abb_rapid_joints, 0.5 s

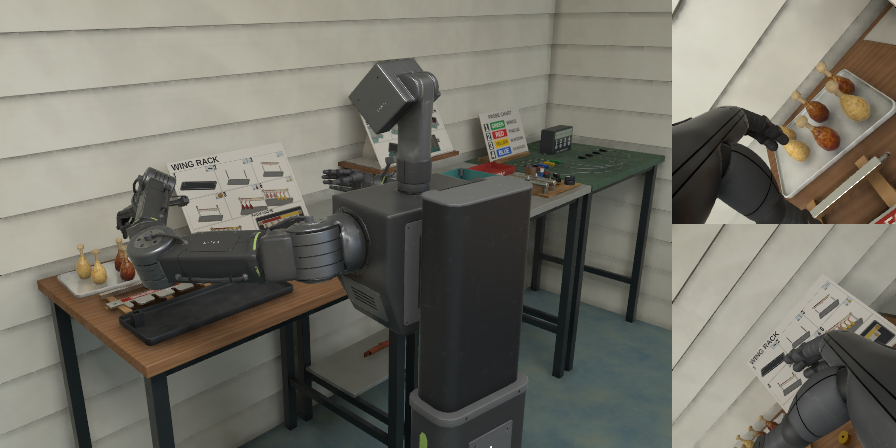R joints 18 20 2 129 -130 54 -97, 525 -139 1122, 35 94 6, 94 -35 -1, 81, tips 13 -10 103, 18 89 104, 3 90 105, -11 90 102, -24 88 86. L joints 78 44 -64 75 45 -70 33, 694 328 1006, 12 15 -98, -98 -12 -14, 74, tips 13 5 104, 20 -80 105, 5 -83 105, -8 -33 56, -18 -33 50. Torso joints 681. Base. Camera -794 768 1534, 78 -54 -32, -58 -82 -2
T_ROB_R: MoveAbsJ [18.4,19.7,2.4,129.4,-130.5,53.9,-97.2], vmax, fine, tool0;
T_ROB_R: g_MoveTo 80.6;
T_ROB_R: Set_thumb [12.5,-10.3,103.3];
T_ROB_R: Set_index [17.8,89.0,104.3];
T_ROB_R: Set_middle [3.3,89.6,105.3];
T_ROB_R: Set_ring [-10.6,89.9,102.2];
T_ROB_R: Set_little [-23.6,87.8,85.8];
T_ROB_L: MoveAbsJ [77.8,43.9,-63.8,74.5,45.4,-70.1,33.0], vmax, fine, tool0;
T_ROB_L: g_MoveTo 73.5;
T_ROB_L: Set_thumb [12.8,4.6,104.4];
T_ROB_L: Set_index [19.8,-79.8,105.4];
T_ROB_L: Set_middle [5.3,-83.3,105.3];
T_ROB_L: Set_ring [-8.5,-33.4,55.6];
T_ROB_L: Set_little [-17.7,-33.2,50.1];
Set_torso [680.9];
Set_base [0.0,0.0,0.0];

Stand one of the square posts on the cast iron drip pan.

T_ROB_R: MoveAbsJ [18.4,19.7,2.4,129.5,-130.5,53.9,-97.1], vmax, fine, tool0;
T_ROB_L: MoveAbsJ [75.9,33.8,-65.0,53.5,47.6,-65.0,23.5], vmax, fine, tool0;
T_ROB_L: g_MoveTo 42.9;
T_ROB_L: Set_thumb [12.8,-11.7,104.6];
T_ROB_L: Set_index [19.8,-65.3,105.6];
T_ROB_L: Set_middle [5.3,-66.6,105.3];
T_ROB_L: Set_ring [-8.5,-33.8,55.6];
T_ROB_L: Set_little [-17.7,-33.0,50.5];
